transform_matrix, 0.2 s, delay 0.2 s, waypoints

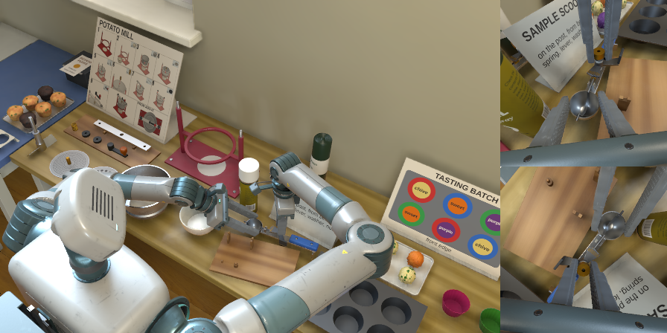R 620 -64 76, 0 0 -100, 75 66 0, 22. L 600 23 42, 50 -59 -64, -77 -64 0, 52. Base. Camera -191 -546 1317, 56 41 -72, 60 -80 1
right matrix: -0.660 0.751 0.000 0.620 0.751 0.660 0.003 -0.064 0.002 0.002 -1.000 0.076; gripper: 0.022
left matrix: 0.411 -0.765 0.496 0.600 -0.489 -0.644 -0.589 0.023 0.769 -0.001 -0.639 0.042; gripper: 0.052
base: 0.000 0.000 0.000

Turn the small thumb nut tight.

right matrix: 0.308 0.951 -0.009 0.620 0.952 -0.308 -0.001 -0.065 -0.004 -0.008 -1.000 0.076; gripper: 0.014
left matrix: 0.414 -0.768 0.488 0.600 -0.496 -0.640 -0.587 0.024 0.763 0.001 -0.646 0.042; gripper: 0.046
